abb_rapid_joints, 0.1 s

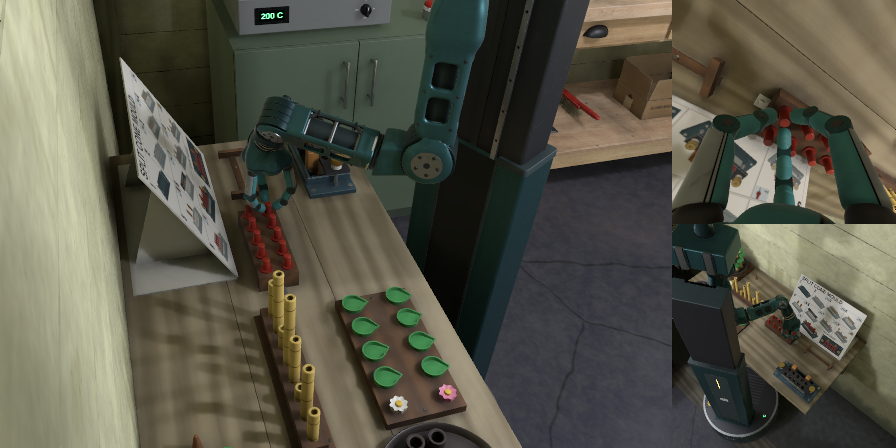R joints 57 -7 107 -33 -78 -123, 202 -283 885, 0 0 -100, 40 92 0, 20, tips 0 -19 153, 15 9 153, -16 9 152. Torso joints 811. Base. Camera 910 544 1741, -57 -51 -64, -70 71 6
MoveAbsJ [57.3,-6.6,107.1,-32.6,-77.8,-122.9], vmax, fine, tool0;
g_MoveTo 19.6;
Set_thumb [0.0,-18.6,152.6];
Set_index [15.2,8.8,152.5];
Set_middle [-15.6,9.0,152.2];
Set_torso [811.4];
Set_base [0.0,0.0,0.0];

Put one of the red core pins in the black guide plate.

g_MoveTo 13.5;
Set_thumb [0.0,-14.6,152.6];
Set_index [11.7,6.8,152.5];
Set_middle [-12.6,7.5,152.2];
Set_base [0.2,0.0,0.0];
